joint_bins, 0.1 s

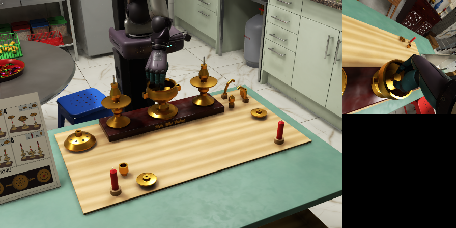R joints 6 19 6 137 65 -22 -38, 422 -47 145, 0 0 -100, 85 -52 0, 12, tips 14 26 125, 17 61 126, 7 44 70, -10 42 62, -22 41 56. Torso joints 727. Base. Camera 1680 -517 809, -80 32 -50, 39 92 -3

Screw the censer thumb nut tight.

128 128 128 128 128 128 128 37 127 126 129 128 131 128 128 128 128 128 128 128 128 128 128 128 128 128 128
